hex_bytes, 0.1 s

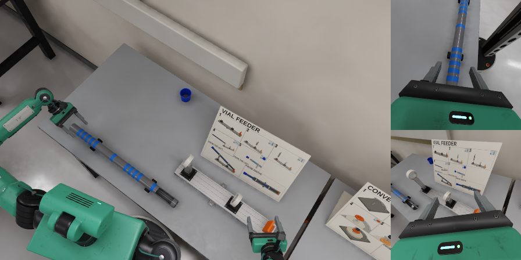R 261 1230 207, -3 53 85, 100 1 3, 90. L -519 1417 653, 56 72 -40, -58 0 -81, 71. Base. Camera 1517, 1 91 42, 100 -1 0

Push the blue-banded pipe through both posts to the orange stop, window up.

8008008008008008002F37D78008837F680080A59B800800800
